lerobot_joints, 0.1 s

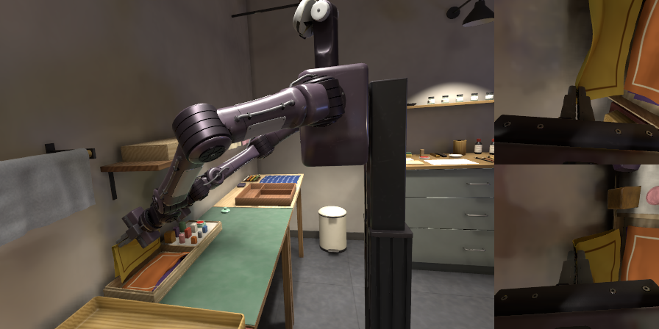R joints 60 10 -90 68 -3 -58 3, 683 43 167, 84 1 -54, -54 0 -84, 3. L joints 80 47 -119 87 -1 -37 20, 684 244 165, 84 0 -54, -54 0 -84, 2. Torso joints 803. Base. Camera 64 925 519, 27 -95 -17, -96 -26 -7
{"right_j1.pos": 59.5, "right_j2.pos": 9.5, "right_j3.pos": -90.4, "right_j4.pos": 67.7, "right_j5.pos": -3.0, "right_j6.pos": -57.7, "right_j7.pos": 2.8, "right_grip.pos": 2, "left_j1.pos": 80.1, "left_j2.pos": 46.7, "left_j3.pos": -118.9, "left_j4.pos": 87.2, "left_j5.pos": -0.8, "left_j6.pos": -36.6, "left_j7.pos": 19.6, "left_grip.pos": 2, "t1.pos": 802.8, "forward.pos": 0.0, "left.pos": 0.0, "turn_left.pos": 0.0}

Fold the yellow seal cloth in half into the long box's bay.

{"right_j1.pos": 59.1, "right_j2.pos": 7.8, "right_j3.pos": -90.5, "right_j4.pos": 63.7, "right_j5.pos": -2.9, "right_j6.pos": -55.6, "right_j7.pos": 2.6, "right_grip.pos": 3, "left_j1.pos": 78.6, "left_j2.pos": 44.8, "left_j3.pos": -118.7, "left_j4.pos": 83.8, "left_j5.pos": 0.0, "left_j6.pos": -35.3, "left_j7.pos": 19.7, "left_grip.pos": 3, "t1.pos": 802.7, "forward.pos": 0.0, "left.pos": 0.1, "turn_left.pos": 0.0}
